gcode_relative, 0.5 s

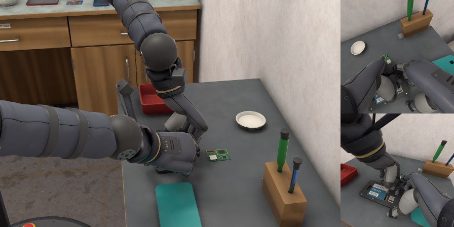R 461 -162 907, -12 53 -84, 97 25 1, 58, tips 15 -3 124, 15 97 125, 6 44 75, -10 40 66, -22 39 59. L 472 -154 902, -29 -40 -87, -89 -23 40, 0, tips 21 -44 80, 17 -47 124, 6 -43 74, -10 -40 67, -22 -39 60. Base. Camera 509 -868 1489, -6 83 -56, 100 7 -1

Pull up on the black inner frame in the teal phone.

T1 G91 G1 X0.1 Y0.0 Z-0.7 A0.0 B0.0 C0.0 S58.0
T2 M100 (index) 0.0 -0.9 -0.6
